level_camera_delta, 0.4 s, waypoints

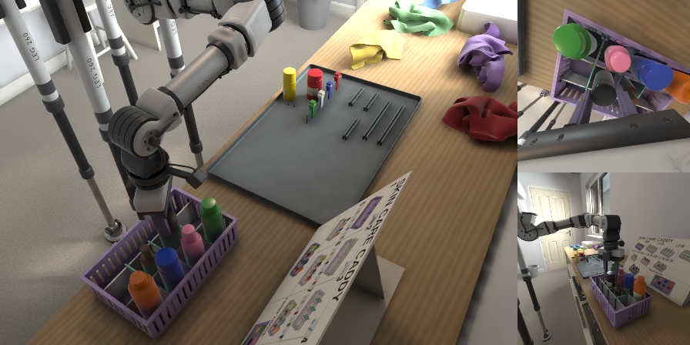R -208 653 500, 0 100 0, 2 0 -100, 41. Base. Camera 1554, -3 73 69, 100 5 0

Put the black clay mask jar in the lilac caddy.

R500532500500501500490 B500500500
